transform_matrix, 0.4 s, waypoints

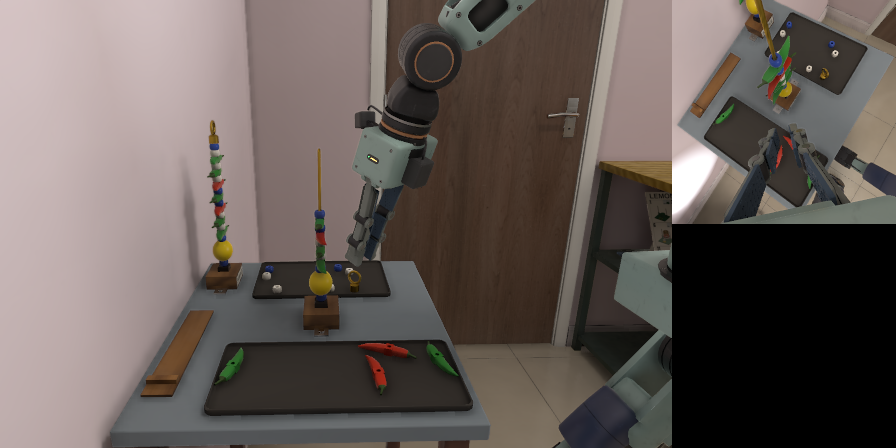R 486 -140 926, 22 -25 -94, -75 -67 0, 20. Camera 598 501 1170, -10 -95 -30, -99 11 0
matrix: 0.627 -0.747 0.222 0.486 -0.705 -0.665 -0.247 -0.140 0.332 -0.002 -0.943 0.926; gripper: 0.020

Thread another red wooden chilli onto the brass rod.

matrix: 0.846 -0.501 0.180 0.450 -0.490 -0.865 -0.107 -0.108 0.210 0.003 -0.978 0.808
